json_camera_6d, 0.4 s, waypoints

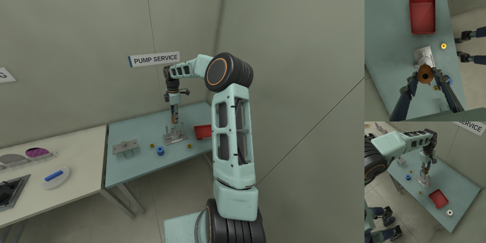R -48 -30 780, 1 75 66, 37 61 -70, 44. Base. Camera 691, 0 -75 -66
{"arm": {"position": [-0.048, -0.030, 0.780], "rotation": [0.930, -0.249, 0.271, 0.368, 0.612, -0.700], "gripper": 0.044}, "base": [0.000, 0.000, 0.000]}

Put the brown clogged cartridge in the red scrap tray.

{"arm": {"position": [0.021, -0.049, 0.777], "rotation": [0.930, -0.247, 0.272, 0.367, 0.610, -0.702], "gripper": 0.035}, "base": [0.000, 0.000, 0.000]}
